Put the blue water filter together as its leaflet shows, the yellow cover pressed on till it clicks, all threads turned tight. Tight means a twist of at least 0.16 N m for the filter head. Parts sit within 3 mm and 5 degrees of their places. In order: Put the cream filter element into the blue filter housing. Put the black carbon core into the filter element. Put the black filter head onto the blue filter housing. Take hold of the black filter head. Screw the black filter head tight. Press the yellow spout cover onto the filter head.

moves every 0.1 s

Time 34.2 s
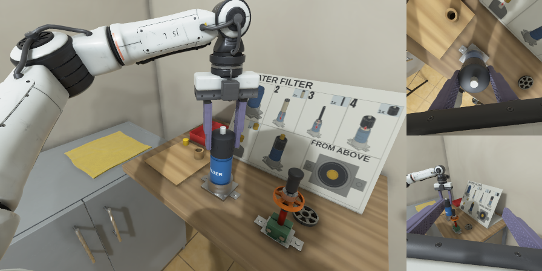C529 R597503236478514597596520518128e566519117 L512563349500600500600500503059e441513330 E535530

L501502501500553500500e500505502
L501502501500553500500
L501502501500553500500
L501502501500552500500
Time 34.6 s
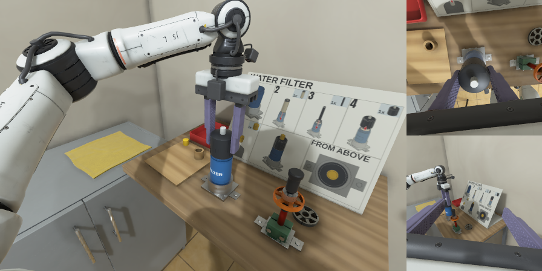C529 R597503236478514597596520518128e566519117 L512563349500600500573500431059e441515331 E535530

L501502501500552500500
L501502500500553500500e501503501
L502502500500553500500
L502502500500553500500
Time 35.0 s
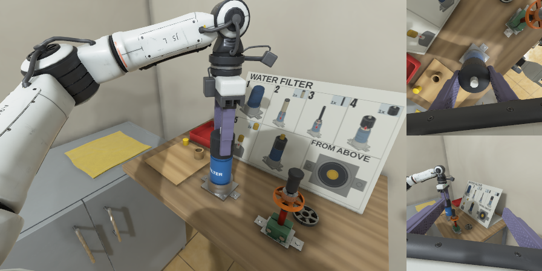C529 R597503236479514597596520518128e566519117 L511563349500600500504500400059e441517332 E535530

L502502500500553500500
L502502500500553500500e501503501
L502502499500553500500e498495498
L502502499500553500500
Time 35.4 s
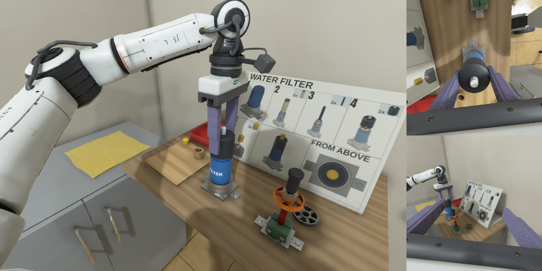C529 R597503236478514597596520518128e566519117 L512564349500600500432500427059e442517332 E535530

L501502499500553500500
L501502499500553500500
L501502499500553500500e499501500
L501502499500553500500e498494498
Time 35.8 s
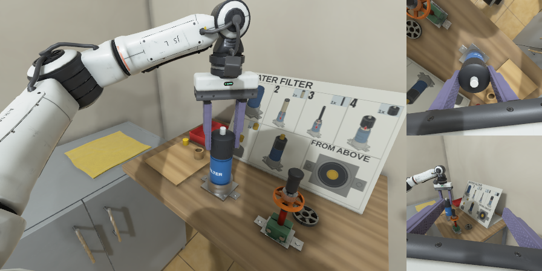C529 R597503236478514597596520518128e566519117 L512564350500600500400500496059e442518332 E535530

L501502499500553500500
L501502499500553499500
L500502499500550499500
L500502499500531500500
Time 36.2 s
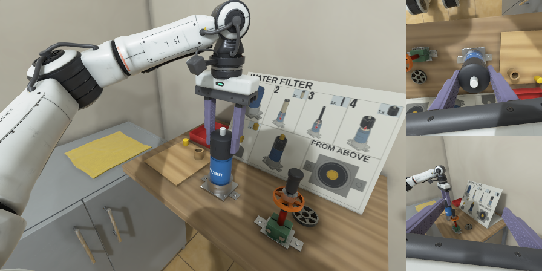C529 R597503236478514597596520518128e566519117 L512564349500600500425500567059e442519333 E535530

L500502499500511500500
hold
L500502499500501500500
L500500500500500500500
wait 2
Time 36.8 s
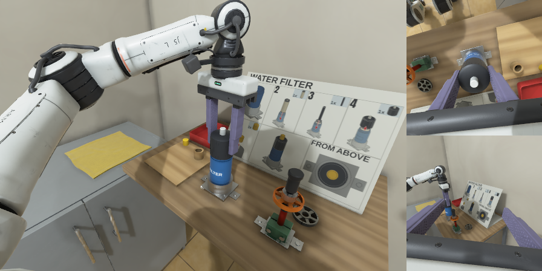C529 R597503236478514597596520518128e566519117 L512564349500600500432500573059e442519333 E535530

hold
L500500500500500500513
hold
hold
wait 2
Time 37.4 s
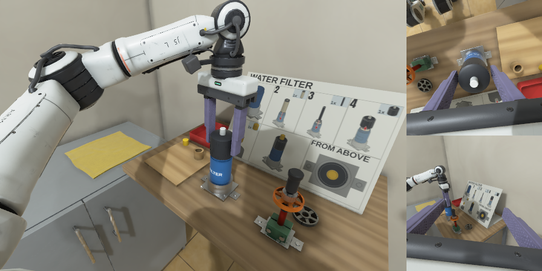C529 R597503236478514597596520518128e566519117 L512564349500600500432500573072e442519333 E535530

hold
L500500500500499500500
L500501500500482500500
L500502499500461500500e496489496
L500501499500449500500
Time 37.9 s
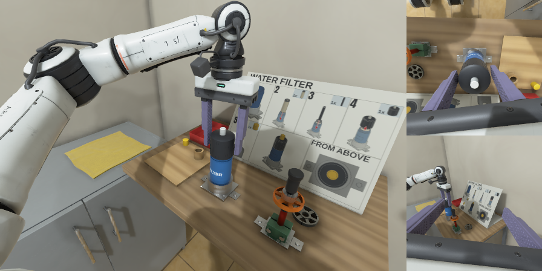C529 R597503236478514597596520518128e566519117 L512564349500600500409500542072e441518332 E535530

L500500500500446500500
L500500500500446500500e498493497
L500500500500446499500
L500500500500446499500
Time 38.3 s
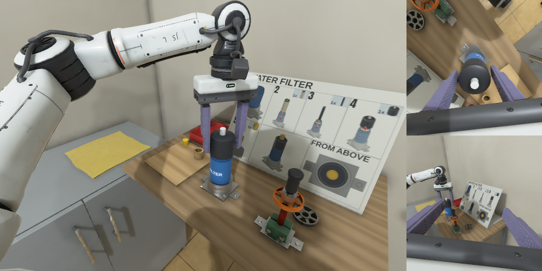C529 R597503236478514597596520518128e566519117 L512564349500600501407500463072e441514331 E535530

L500500500499446500500
L500500500499446500500
L500500500500446500500e497492496
L500500500500446500500
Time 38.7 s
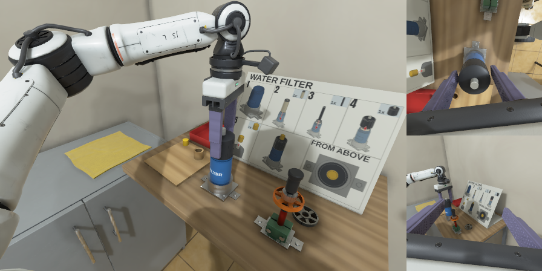C529 R597503236478514597596520518128e566519117 L512564349500600500463500407072e441512330 E535530

L500500500500446500500
L500500500500446500500
L500500500500447500500e498492496
L500500500500447500500
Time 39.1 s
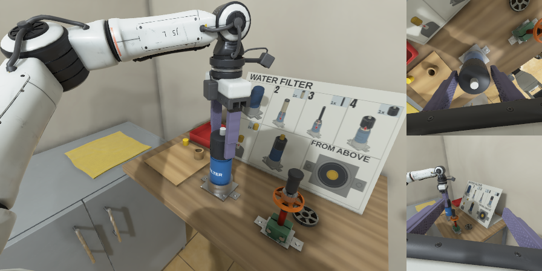C529 R597503236478514597596520518128e566519117 L512565349500600500542500409072e441509329 E535530

L500500500500446500500
L500500500500446500500
L500500500500446500500
L500500500500446500500e500491495
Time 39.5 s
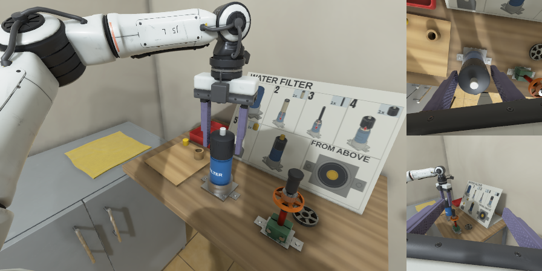C529 R597503236478514597596520518128e566519117 L512565349500600500595500468072e440507328 E535530

L500499500500446500500
L500500500500446500500
L500500500500446500500
L500500500500446500500
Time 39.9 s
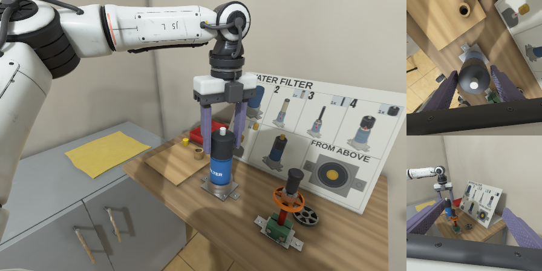C529 R597503236479514597596520518128e566519117 L512564349500600500588500547072e441503325 E535530

L500500500500446500500
L500500499500446500500
L500500500500448500500
L500500500500465500500
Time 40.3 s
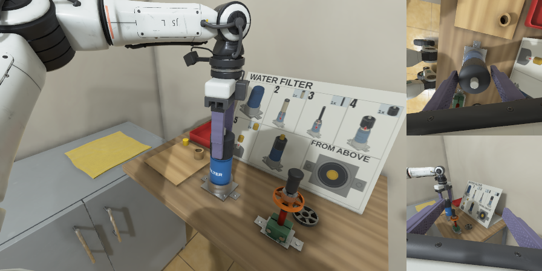C529 R597503236478514597596520518128e566519117 L512565349500600500530500595072e441500324 E535530

L500500500500486500500
L500500500
hold
L500500500500500500482
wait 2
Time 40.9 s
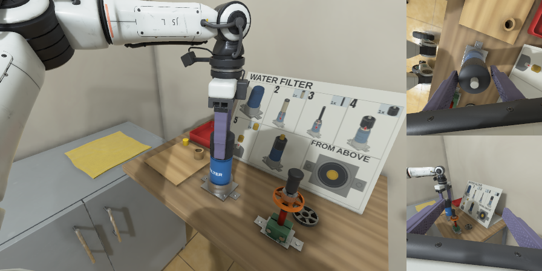C529 R597503236478514597596520518128e566519117 L512564349500600500525500597072e441499323 E535530

hold
hold
hold
L500500500500502500500
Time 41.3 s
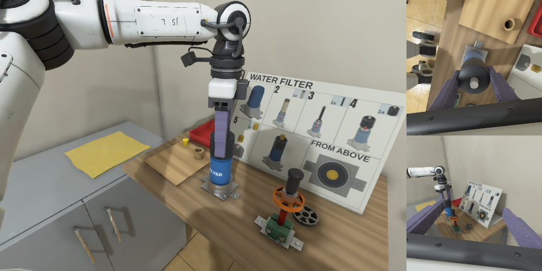C529 R597503236478514597596520518128e566519117 L512564349500600500525500597059e441499323 E535530

L500500500500519500500
L500500500500540500500
L500500500500551500500
L500500500500553500500e499507504
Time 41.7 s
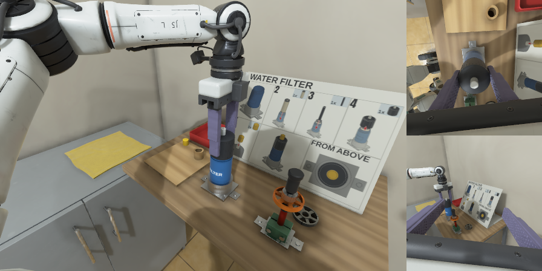C529 R597503236478514597596520518128e566519117 L512565349500600500568500573059e440502325 E535530

L500500500500554500500
L500500500500554500500
L500500500501554500500
L500500500501554500500
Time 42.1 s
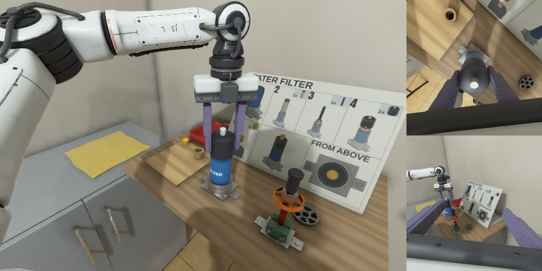C529 R597503236478514597596520518128e566519117 L512565349500600500600500501059e440506327 E535530

L500500500501554500500e500505503
L501500500501554500500
L501500500501554500500
L501500500501553500500
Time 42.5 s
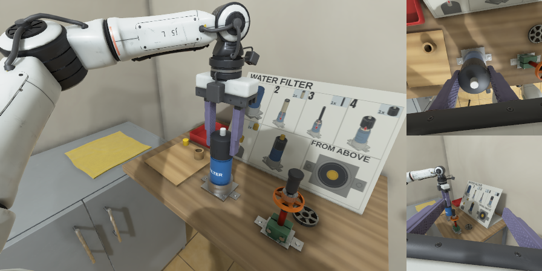C529 R597503236478514597596520518128e566519117 L512565349500600500570500428059e440509329 E535530

L501500500501542500500
L501500500501528500500
L501500500501520500500e500499499
L501500500501518500500
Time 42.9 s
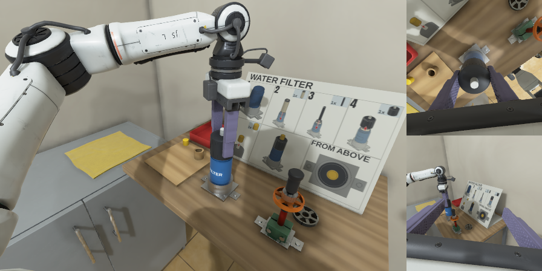C529 R597503236479514597596520518128e566519117 L512565349500600500528500404059e440511329 E535530

L501500500501517500500
L501500500501518500500
L501500500501530500500
L501500500501544500500
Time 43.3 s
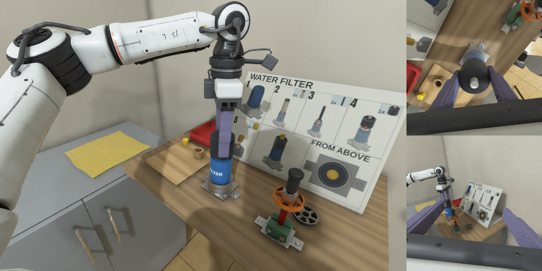C529 R597503236479514597596520518128e566519117 L512565349500600500494500400059e441512330 E535530

L501500500501540500500
L501500500501527500500
L501500500501520499500e499499500
L501500500501518499500
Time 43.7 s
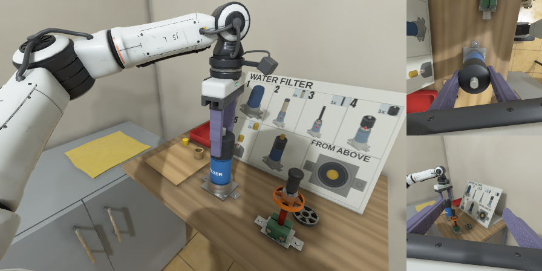C529 R597503236478514597596520518128e566519117 L511565349500600500449500414059e441513330 E535530

L501500500501518500500
L501500500501519499500
L501500499500530499500
L501500499500544499500
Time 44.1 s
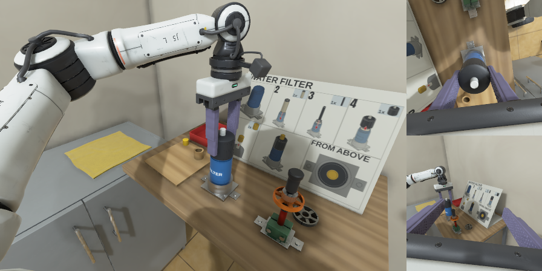C529 R597503236478514597596520518128e566519117 L512565349500600500423500436059e441514331 E535530

L501500499500552499500
L501500499500554499500e499503501
L501500499500554499500
L501500499500554499500
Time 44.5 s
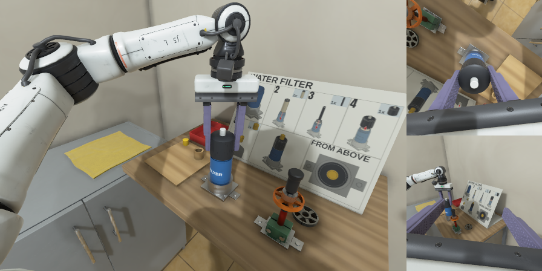C529 R597503236478514597596520518128e566519117 L512565349500600500401500510059e441516332 E535530

L501500499500554499500
L500500499500553499500
L500500499500536499500
L500500499500514499500
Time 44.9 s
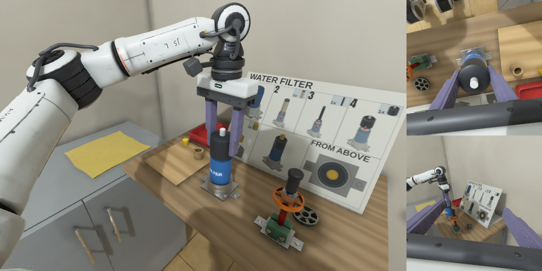C529 R597503236478514597596520518128e566519117 L512565349500600500431500572059e442519333 E535530

hold
hold
L500500499500500500513
hold
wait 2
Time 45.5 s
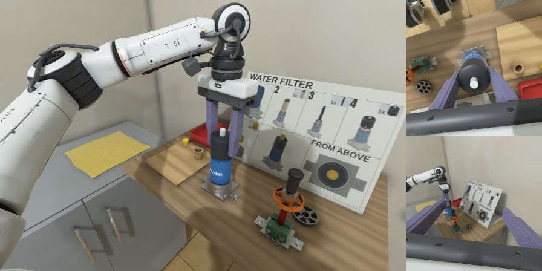C529 R597503236478514597596520518128e566519117 L512565349500600500433500574067e442519333 E535530

hold
hold
L500500501500491499500e498496499
L500500501500470499500
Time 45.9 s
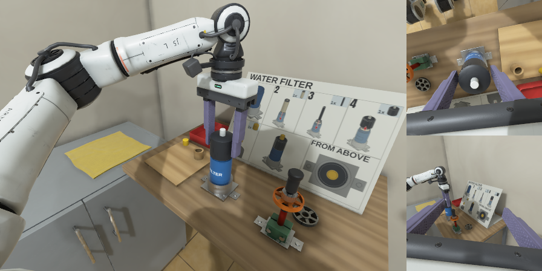C529 R597503236478514597596520518128e566519117 L512565349501600500425500566072e441519332 E535530

L500500500500453500500
L500500499500447500500
L500500500500446500500e499495498
L500500500499446500500
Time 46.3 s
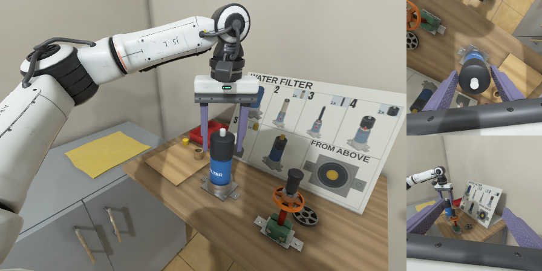C529 R597503236478514597596520518128e566519117 L512565349500600500400500493072e441517332 E535530

L500500500499446500500
L500500500500446499500e498492497
L500500500500446499500
L500499500500446500500
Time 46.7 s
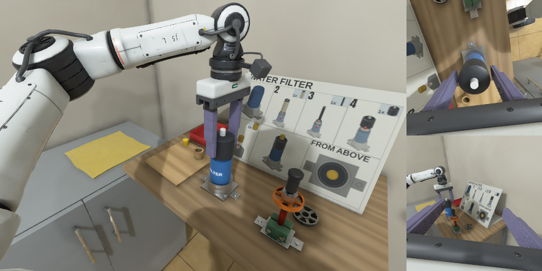C529 R597503236479514597596520518128e566519117 L512565349500600500437500422072e440514331 E535530

L500500500500446500500
L500500500500446500500
L499500500500446500500e499492497
L500500500500447500500
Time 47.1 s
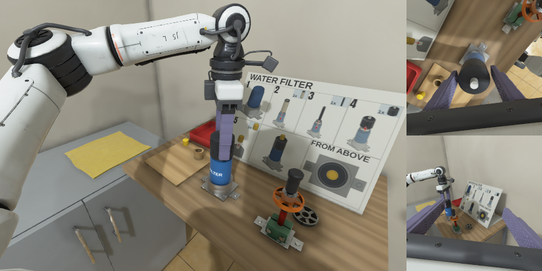C529 R597503236478514597596520518128e566519117 L512565349500600500513500401072e441512330 E535530

L501500500500447499500
L500500500500446499500
L499500500500446500500e499492496
L500500500500446500500
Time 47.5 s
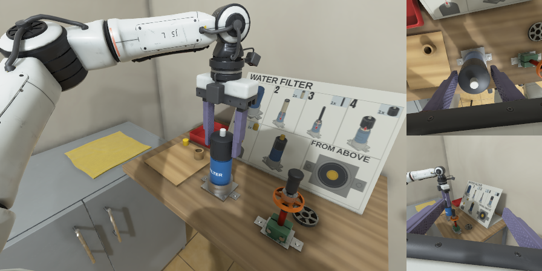C529 R597503236478514597596520518128e566519117 L512565349500600500581500441072e440509329 E535530

L500500500500446500500
L500500500500446500500
L500500500500446500500e501491495
L501499500500446500500
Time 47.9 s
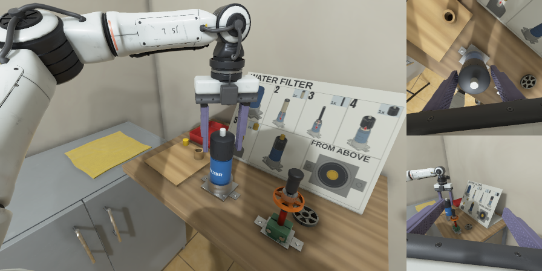C529 R597503236479514597596520518128e566519117 L512565349500600500598500518072e440506327 E535530

L501499500500446499500
L500500500500446499500
L499501500499446500500e501490494
L500500500499446500500
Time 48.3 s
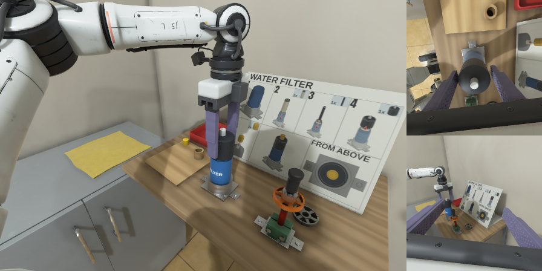C529 R597503236479514597596520518128e566519117 L512565349500600500554500584072e440502325 E535530

L500499500500455500500
L500500500500476500500
L500500500500493500500
hold
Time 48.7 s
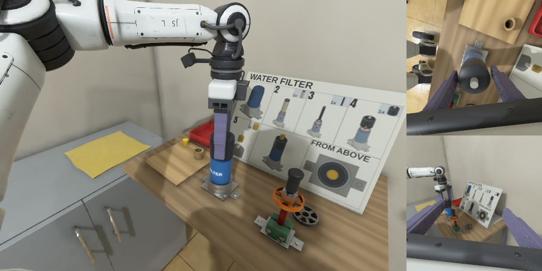C529 R597503236478514597596520518128e566519117 L512565349500600500525500597072e441500324 E535530

hold
L500500500500500500482
hold
hold
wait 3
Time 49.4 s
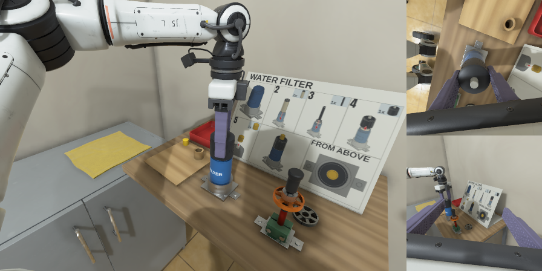C529 R597503236478514597596520518128e566519117 L512565349500600500525500597059e441500324 E535530

L500500500500509500500
L500500500500530500500
L500500500500547500500
L500500500500553500500
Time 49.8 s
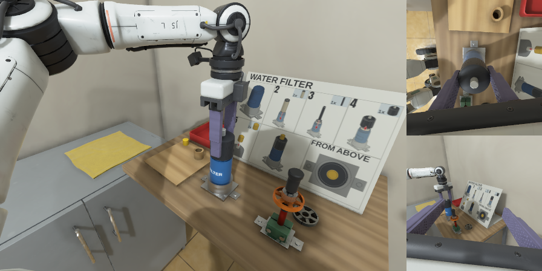C529 R597503236478514597596520518128e566519117 L512565349501600500560500580059e440502325 E535530

L500500500501553500500e499506504
L500500500501554500500
L500500500501554500500
L500500501501554500500
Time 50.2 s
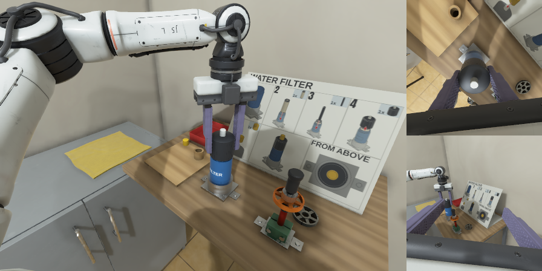C529 R597503236478514597596520518128e566519117 L512565349500600500599500511059e440506327 E535530

L500500501501554500500
L500500501501554500500e500505502
L501500501501554500500
L501500501501554500500
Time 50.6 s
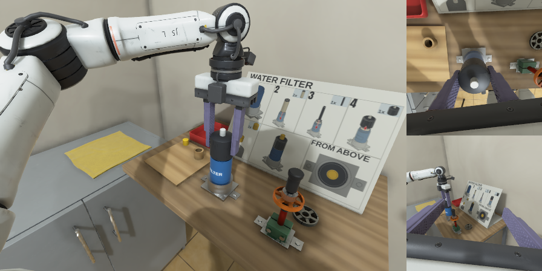C529 R597503236479514597596520518128e566519117 L512565349500600500577500436059e440509329 E535530

L501500500501554500500
L501500500501554499500e498504502
L501500500501554499500
L501500500501554499500
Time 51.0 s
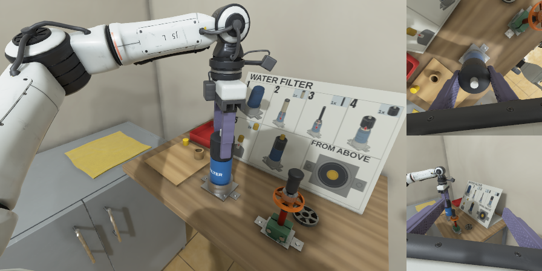C529 R597503236478514597596520518128e566519117 L511565349500600500506500400059e440512330 E535530

L501500500501554500500
L501500500500554500500
L501500500500554499500e500504502
L501500499500554499500
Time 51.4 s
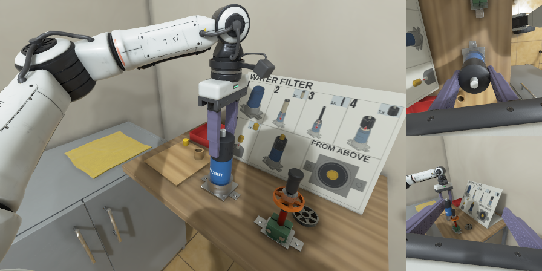C529 R597503236478514597596520518128e566519117 L511566349500600500432500427059e441514331 E535530

L501501499500554499500
L501500499500554499500
L501500499500554499500
L501501499500554499500e500503501
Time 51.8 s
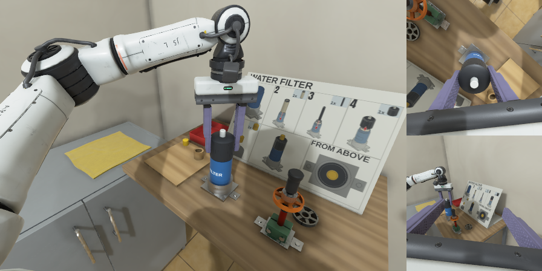C529 R597503236478514597596520518128e566519117 L512566349500600500400500499059e441517332 E535530

L501501499500554500500
L500501499500555500500
L500500499500546499500
L500500499500525500500
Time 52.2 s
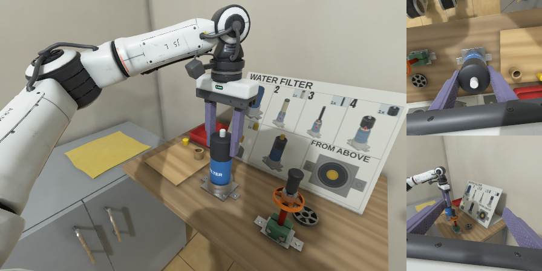C529 R597503236478514597596520518128e565519117 L512566349500600500428500569059e441519332 E535530

hold
hold
L500500499500500500513
hold
hold
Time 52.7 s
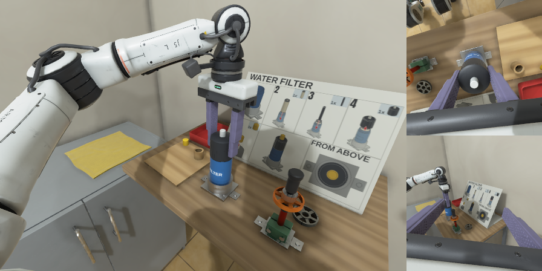C529 R597503236478514597596520518128e566519117 L512566349500600500433500574059e442519333 E535530

hold
hold
hold
L500500501500498500500
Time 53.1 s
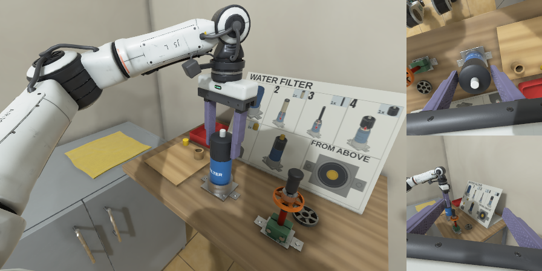C529 R597503236478514597596520518128e566519117 L512566349500600500432500574072e442519333 E535530

L500500500500482500500
L500500500500461500500e498495498
L500500500500450499500
L500500500500447499500
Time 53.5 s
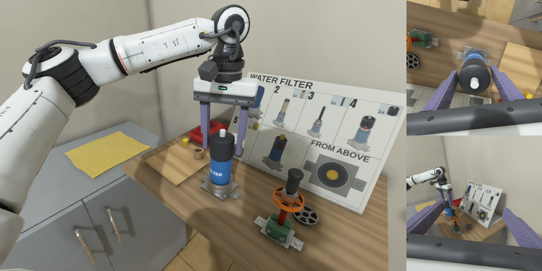C529 R597503236478514597596520518128e566519117 L512566349500600500403500525072e441518332 E535530

L500500500500447500500
L500500500499447500500e500494498
L500500500499447500500
L500500500500447500500
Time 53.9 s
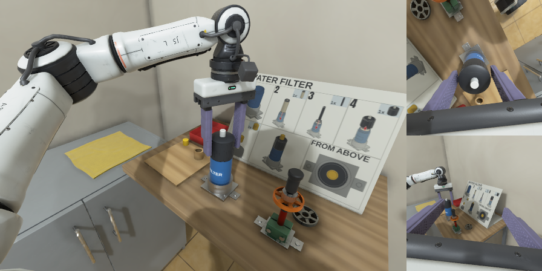C529 R597503236478514597596520518128e566519117 L512566349500600500415500447072e441516331 E535530

L500500500500447500500
L500500500500447499500e498492497
L500500500500447499500
L499500500500447500500
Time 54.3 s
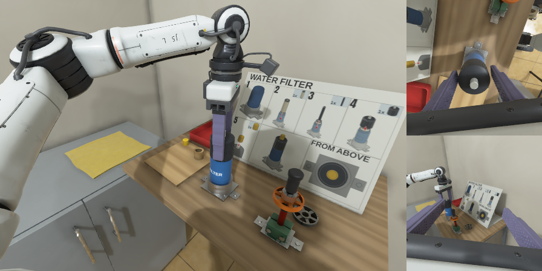C529 R597503236478514597596520518128e566519117 L512566349500600500478500402072e440513330 E535530

L500500500500447500500
L501500500500447500500
L500500500500447500500e499492496
L500500500500448500500
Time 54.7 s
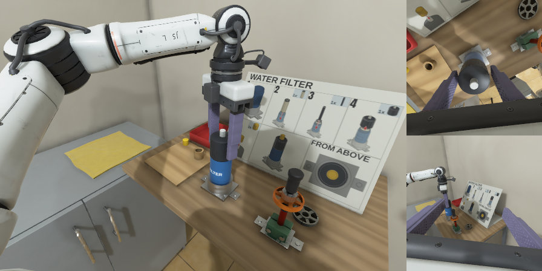C529 R597503236479514597596520518128e566519117 L512566349500600500555500416072e440510329 E535530

L500500500500448500500
L500500500500447499500
L500500500500447499500e499491496
L500500500500447500500
